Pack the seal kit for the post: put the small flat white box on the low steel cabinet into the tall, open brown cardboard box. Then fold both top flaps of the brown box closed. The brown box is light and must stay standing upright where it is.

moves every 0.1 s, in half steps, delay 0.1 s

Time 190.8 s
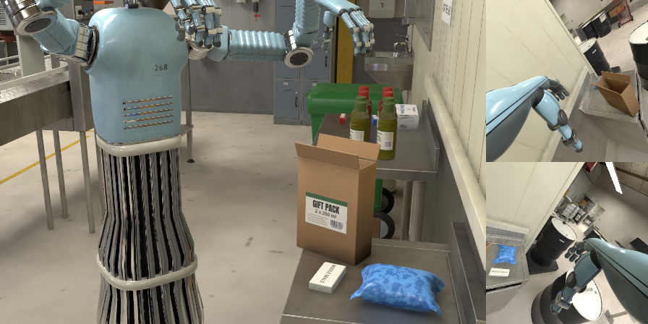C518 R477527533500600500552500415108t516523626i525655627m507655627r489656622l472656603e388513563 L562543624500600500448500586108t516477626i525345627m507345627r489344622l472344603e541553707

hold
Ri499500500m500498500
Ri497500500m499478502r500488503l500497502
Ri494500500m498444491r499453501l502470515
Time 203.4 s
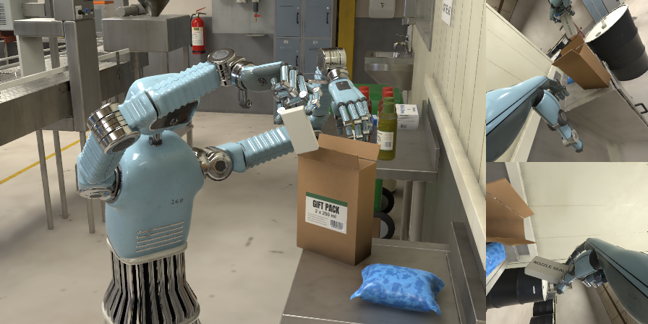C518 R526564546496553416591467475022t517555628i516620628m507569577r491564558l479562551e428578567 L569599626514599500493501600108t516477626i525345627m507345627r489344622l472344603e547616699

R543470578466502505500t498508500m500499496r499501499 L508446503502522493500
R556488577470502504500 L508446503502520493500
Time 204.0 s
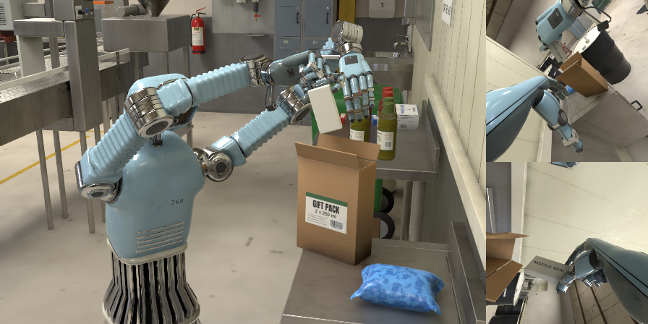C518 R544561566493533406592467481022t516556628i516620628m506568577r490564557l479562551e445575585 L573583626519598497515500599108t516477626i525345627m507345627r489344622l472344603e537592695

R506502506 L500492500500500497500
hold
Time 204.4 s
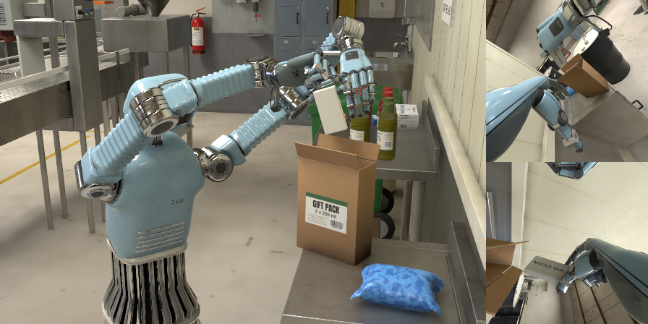C518 R544562566493533406592466482022t516556628i516620628m506568577r490564557l479562551e446575585 L573582626521598497515500599108t516477626i525345627m507345627r489344622l472344603e537591695

hold
R497498500
R497498500499500499500
hold
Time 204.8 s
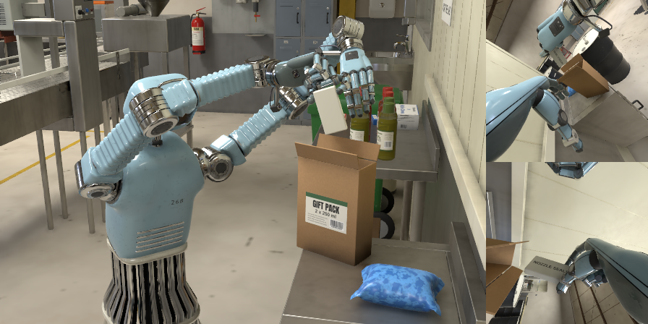C518 R544562566493532406592466482022t516556628i516620628m506568577r490564557l479562551e446575585 L573582626521598497515500599108t516477626i525345627m507345627r489344622l472344603e537592695

hold
R496518501510502502500
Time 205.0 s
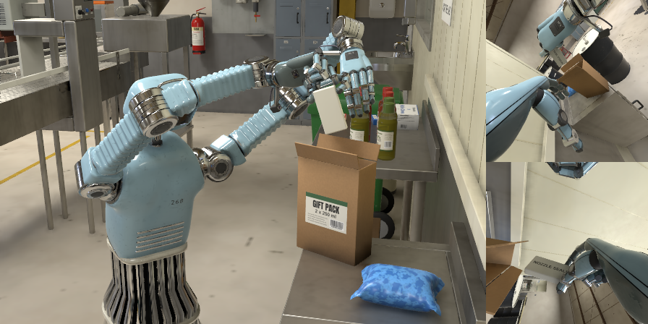C518 R544562566493532405592466482022t516556628i516620628m506568577r490564557l479562551e446575585 L573582626521598497515500599108t516477626i525345627m507345627r489344622l472344603e537592695

R493538501518504504500
R496554501517502506500
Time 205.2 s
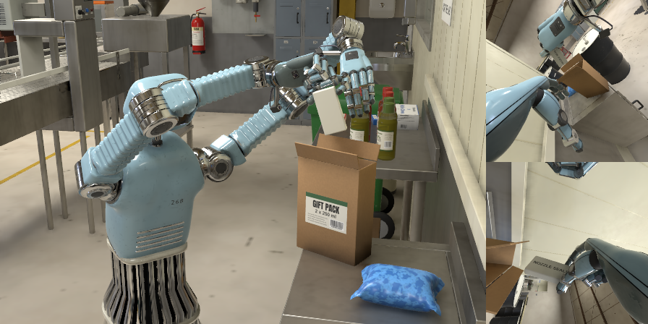C518 R544565566492537407592467479022t516556628i516620628m506568577r490564557l479562551e446576585 L573582626521598497515500599108t516477626i525345627m507345627r489344622l472344603e537592695

R497564500513502504500 L499498499
R499568499
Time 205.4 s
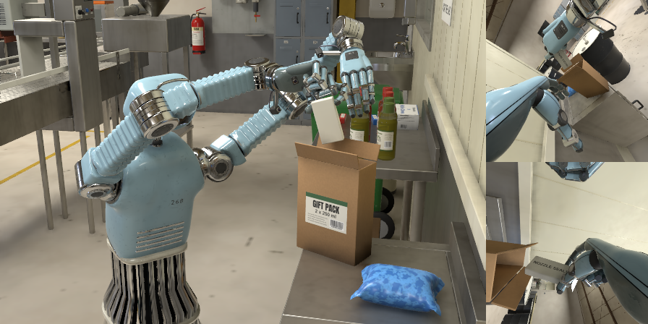C518 R543571567491542410593471477022t516556628i516620628m506568577r490564557l479562551e447578583 L573582626521598497515500599108t516477626i525345627m507345627r489344622l472344603e537591695

R499566499
R500558500
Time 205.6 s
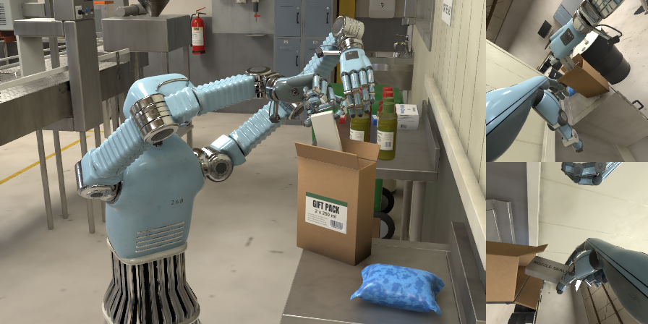C518 R543579567490543410593471476022t516556628i516620628m506568577r490564557l479562551e447580581 L573582626521598497515500599108t516477626i525345627m507345627r489344622l472344603e537591695

R499548501
R499536501
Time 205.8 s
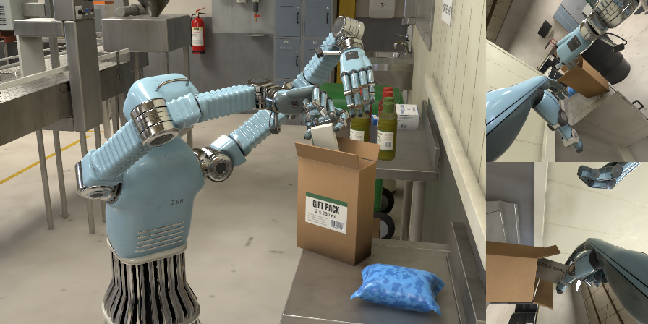C518 R544585567490543410593471476022t516556628i516620628m506568577r490564557l479562551e447582579 L573582626521598497515500599108t516477626i525345627m507345627r489344622l472344603e537591695

R497526500
R497514500
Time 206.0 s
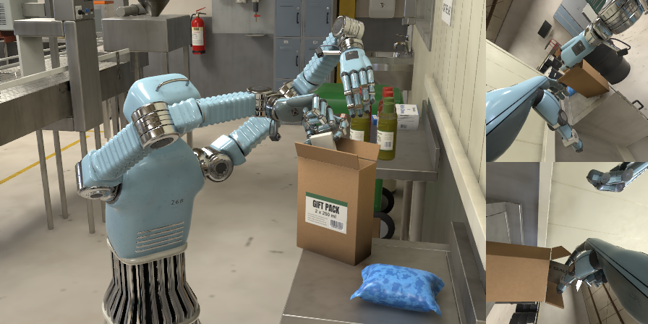C518 R543589567490543410593471476022t516556628i516620628m506568577r490564557l479562551e448582578 L573582626521598497515500599108t516477626i525345627m507345627r489344622l472344603e537591695

hold
hold
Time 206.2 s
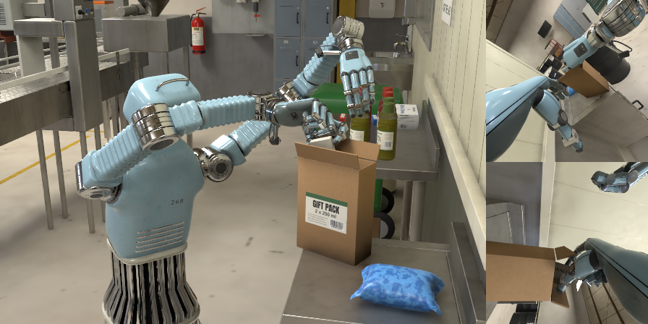C518 R543590567490543410593471476022t516556628i516620628m506568577r490564557l479562551e448583578 L573582626521598497515500599108t516477626i525345627m507345627r489344622l472344603e537591695

R500498500501500499500t500505499i501491499
Rt500502500i500497500m500500499l500501500
Rt500499500i500501500m500499500l500500501
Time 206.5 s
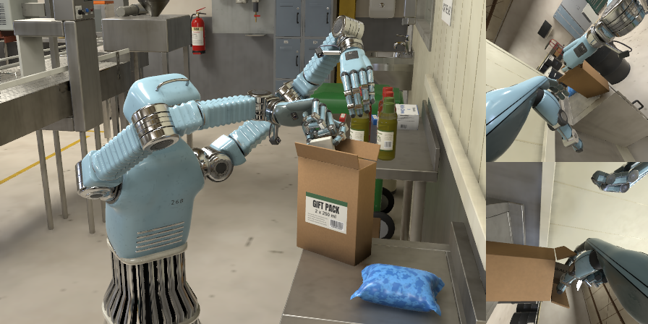C518 R543590567490544411593471476023t517555628i516620628m506568577r490564557l479562551e448583578 L573582626521598497515500599108t516477626i525345627m507345627r489344622l472344603e537591695

R499498501t500497501i500503500m500499500l500499500
Rt499495500i500505500m500500499l501499500
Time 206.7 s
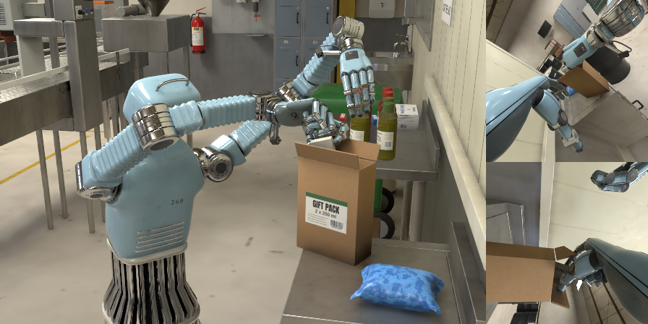C518 R544590567490544411593471476024t517554628i516622628m506568578r490564557l478563551e448583578 L573582626521598497515500599108t516477626i525345627m507345627r489344622l472344603e537591695

Rt499496500
Rt499498500i500505500m500501500r500500502l501500502
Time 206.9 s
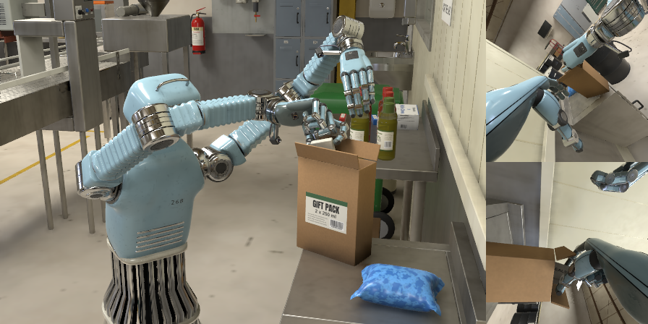C518 R544590567490544411593471476028t517551629i516624628m506568578r490564557l478562551e448583578 L573582626521598497515500599108t516477626i525345627m507345627r489344622l472344603e537591695

Rt499500500m501501502r500499508l501499505
Rt499500500m501501503r500499506l501499504
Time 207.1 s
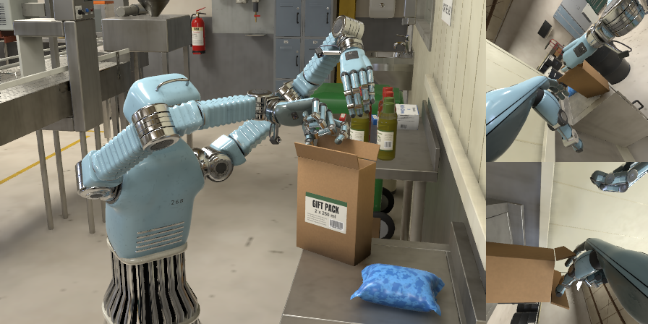C518 R544590567490544411593471476031t517550629i516627628m506568578r490564558l478562552e448583578 L573582626521598497515500599108t516477626i525345627m507345627r489344622l472344603e537591695

R497484500t500499499r501497506l501499507
R496460499m501500502r501500507l500501504
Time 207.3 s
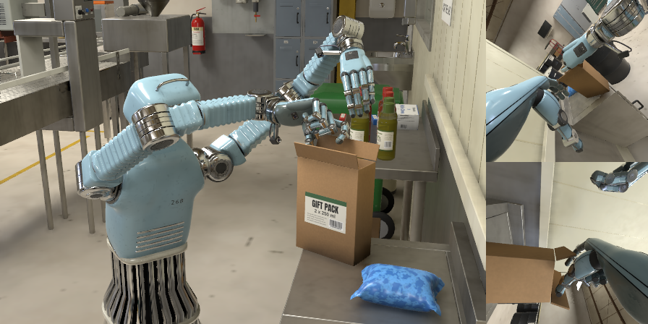C518 R544590567490544411593471476031t517550629i516628628m506569579r490563563l479561556e447582578 L573582626521598497515500599108t516477626i525345627m507345627r489344622l472344603e537591695

R484436496l500501504
R472422491t499500500r499502504l501500502
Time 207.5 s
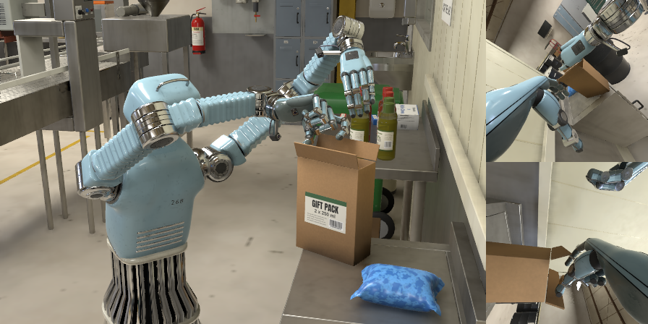C518 R543584566490544411593471476032t517549628i516628628m507569580r491562568l478561559e446580580 L573582626521598497515500599108t516477626i525345627m507345627r489344622l472344603e537591695

R454424484507502499500r499501502l501500502 L490498487499504499500
R434436475516506496500r499500502 L481494463497510497500
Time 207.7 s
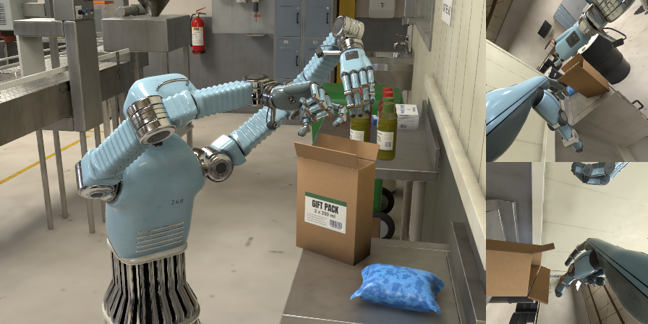C518 R539575565490544411593471475032t518549628i516628628m507569580r491563570l479561561e442576579 L573582626521598497516500599108t516477626i525345627m506345627r489344622l472344603e537591695

R420454469521508496500l501500501 L468492439496518493500
R411472466526508495500 L459490420493526490500
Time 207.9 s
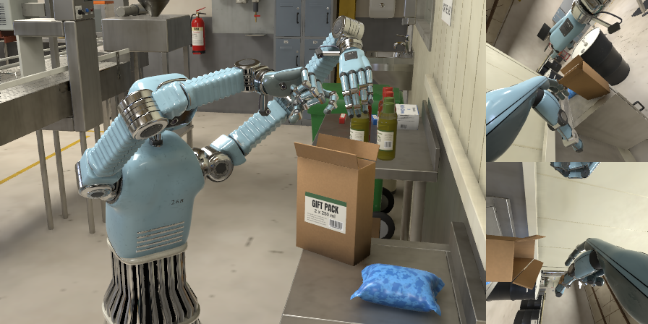C518 R532570563489551414591471471032t518549628i516628628m507569580r490563571l479561562e436573577 L570581621522597495520501598108t516477626i525345627m506345627r489344622l472344603e536589693

R408490466527510493500e441498457 L456490412492532489500
R407504465528512495500 L457494410492534489500
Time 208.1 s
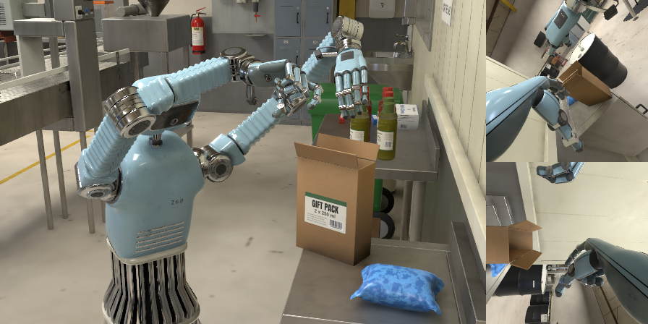C518 R521568559488559420590472466032t518549628i516628628m507569580r490563572l479561562e429573572 L566580611525596490531502595108t516477626i525345627m507345627r489344622l472344603e534585688

R409512464530512496500 L457496410490534487500
R410518465530512496500 L456498409489534489500e502492439
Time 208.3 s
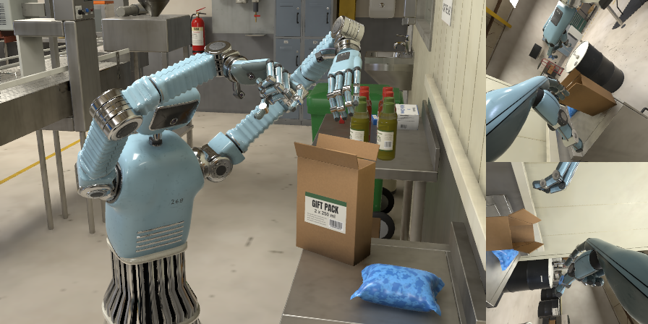C518 R511569556486567427588474460032t518549628i516628628m507569580r490563572l479561562e422574567 L561579601527595484544503590108t516477626i525345627m507345627r489344622l472344603e533582683

R410526465528510495500 L456498406490532490500e505500428
R413530465527510496500e425514467 L459504406490530490500e504500424
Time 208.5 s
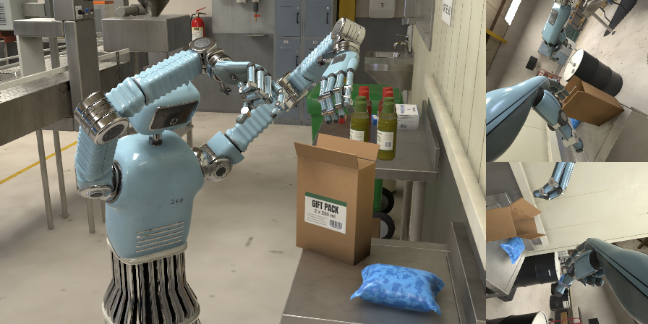C518 R501571553485575435586477454032t518549628i516628628m507569580r490563572l479561562e414576563 L556579591529593477555504584108t516477626i525345627m507345627r489344622l472344603e534582674

R420530469524510496500e424508479 L459504412493522493500e498504429
R431528475520508497500e435510482 L463504422496510496500e497504439
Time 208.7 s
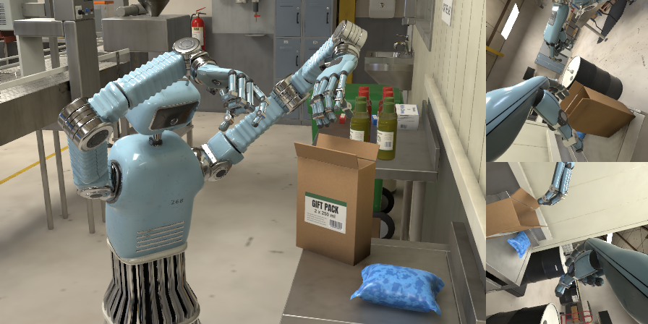C518 R492575549485581443584480449032t518549628i516628628m507569580r490563572l479561562e405577560 L552580580529591471564504577108t516477626i525345627m506345627r489344622l472344603e533582666

R454522484513506499500 L471504436e496504453
R479510493 L478504452e498504466
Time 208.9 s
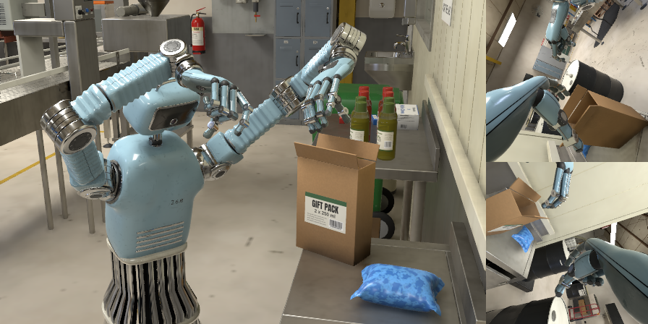C518 R485578547485585449582482446032t518549628i516628628m507569580r490563572l479561562e400578558 L548580572530591470566503575108t516477626i525345627m507345627r489344622l472344603e532583660

L488502470e497504477
L494500489
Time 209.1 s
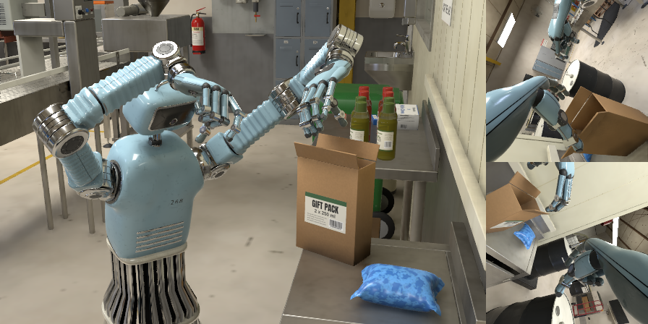C518 R484579546485585450582482445032t518549628i516628628m507569580r490563572l479561562e399578558 L545581567530591470566503575108t516477626i525345627m507345627r489344622l472344603e532583657

hold
L499498501
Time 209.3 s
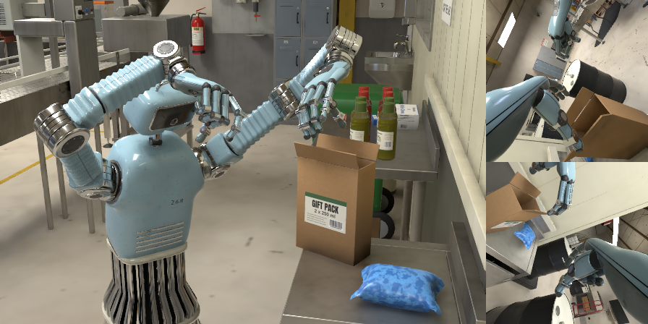C518 R484579546485585450582482445032t518549628i516628628m507569580r490563572l479561562e399578558 L545581566530591470565504576108t516477626i525345627m507345627r489344622l472344603e532583658

hold
R500500500 L499506501
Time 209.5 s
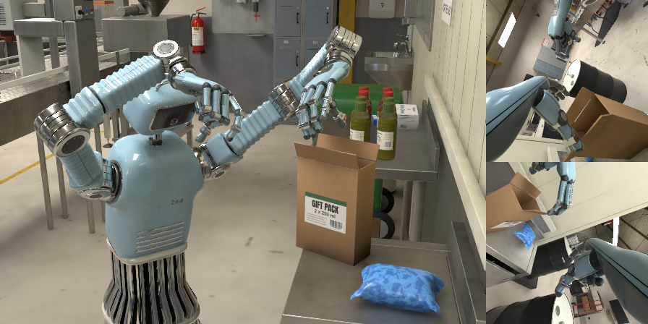C518 R484579546485585450582482445032t518549628i516628628m507569580r490563572l479561562e400578558 L545581566530590470565504576108t516477626i525345627m507345627r489344622l472344603e532583658

L499516501
L499526501500502500500
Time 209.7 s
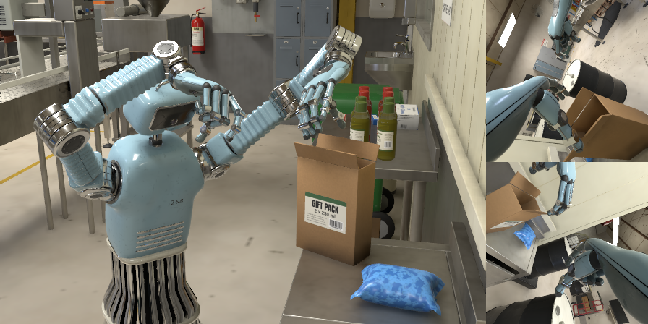C518 R484579546484585450582482445032t518549628i516628628m507569580r490563572l479561562e400578558 L545582566530590470566504575108t516477626i525345627m507345627r489344622l472344603e533584659

L499532501
L499530501
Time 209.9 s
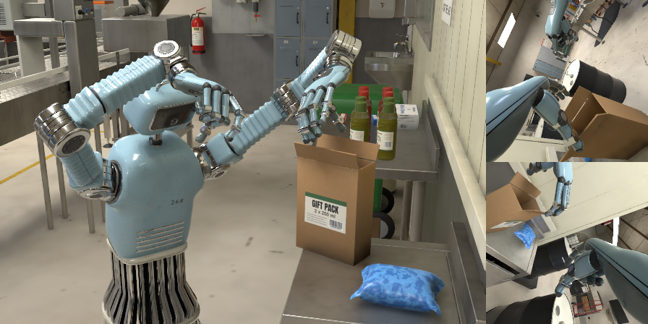C518 R484579546484585450582483445032t518549628i516628628m507569580r490563572l479561562e400578558 L545585566530590469566504575108t516477626i525345627m507345627r489344622l472344603e535585661

L499526501
L499518501
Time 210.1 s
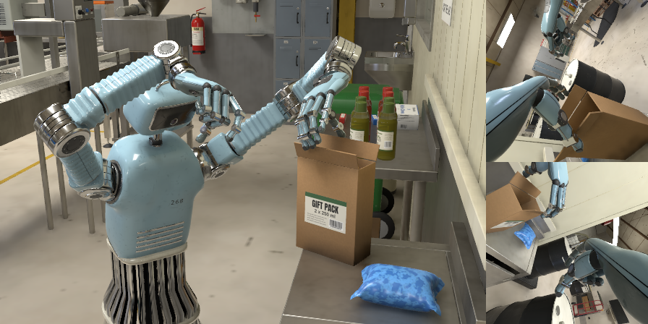C518 R484579546484585450582483445032t518549628i516628628m507569580r490563572l479561562e400578558 L545588566530590469566504575108t516477626i525345627m507345627r489344622l472344603e536587664

L499508501
hold
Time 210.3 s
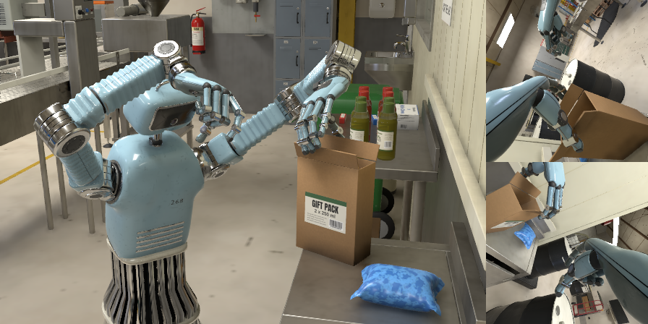C518 R484579546484585450582483445032t518549628i516628628m507569580r490563572l479561562e400578558 L545590566530590469566504575108t516477626i525345627m507345627r489344622l472344603e537587664

hold
hold
hold
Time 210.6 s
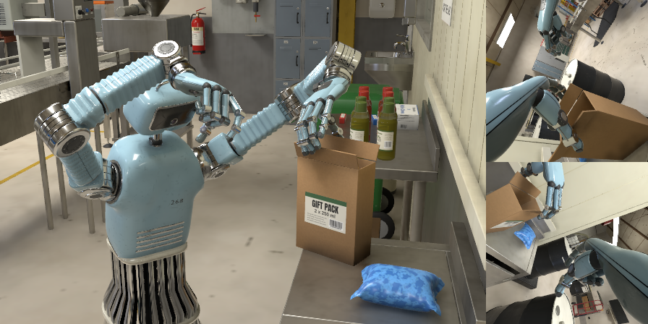C518 R484579546484585450582482445032t518549628i516628628m507569580r490563572l479561562e400578558 L545590566530590469566504575108t516477626i525345627m507345627r489344622l472344603e537587664

L500496500t500492501i500512500m500512500r500512500l500506503
Lt500490502l500509503
L497494500t500489500i500512500m500512500r500512500l500512502
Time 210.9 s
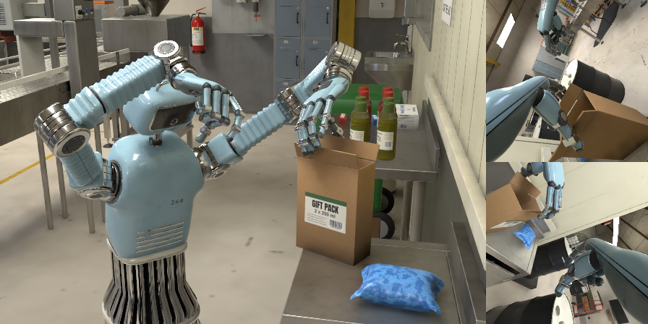C518 R484579546484585450582482445032t518549628i516628628m507569580r490563572l479561562e400578558 L545590566530590469566504575104t516473627i525352628m506352627r489351623l472349606e536587664

L497494500499500501500t500488500i500512500m500512500r500512500l500512500
Lt500489500i500512500m500512500r500512500l500511499
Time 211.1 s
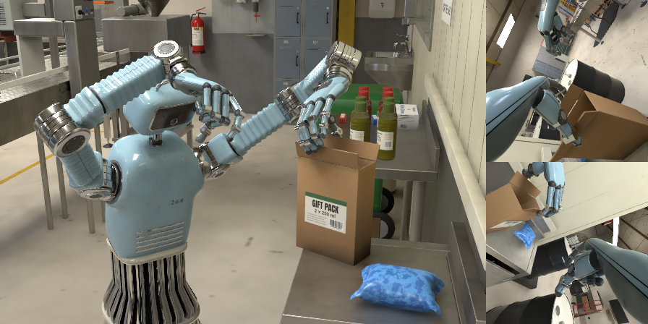C518 R484579546484585450582482445032t518549628i516628628m507569580r490563572l479561562e400578558 L545589566529590469566504575091t516466627i525359627m506358627r489358622l472357607e536587664

L500496500t500493500i500512500m500512500r500512500l500511499
L499494499499500501500i500512500m500512500r500512500l500511499
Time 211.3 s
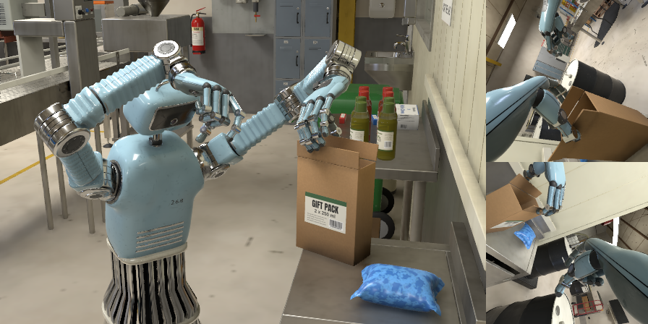C518 R484579546484585450582482445032t518549628i516628628m507569580r490563572l479561562e400578558 L545589566529590469566505575077t516461630i525367627m506367627r489367622l472365606e536587664

Lt500507500i500512500m500512500r500512500l500512500
L497500500499500501500t500510501i500512500m500512500r500512500l500512500
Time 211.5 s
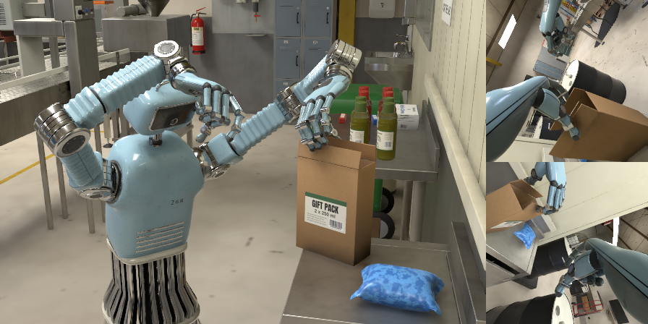C518 R484579546484585450582482445032t518549628i516628628m507569580r490563572l479561562e400578558 L544588566528590468566506575067t516458628i525375627m506375627r489374622l472372606e536587663

L497502500499500501500i500512500m500512500r500512500l500512500
L499502499497500503500i500512500m500512500r500512500l500511500
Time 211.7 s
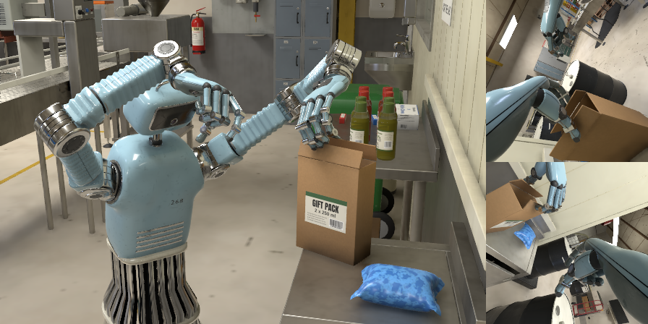C518 R484579546484585450582482445032t518549628i516628628m507569580r490563572l479561562e400578558 L544588566528591468566506575067t516466629i525382627m506382627r489382622l472380606e536587664

L499502499497500503500t500498499i500499500m500499500r500504500l500503500
L500502500497500503500t500491499i500500499m500498500r500502500l500501500
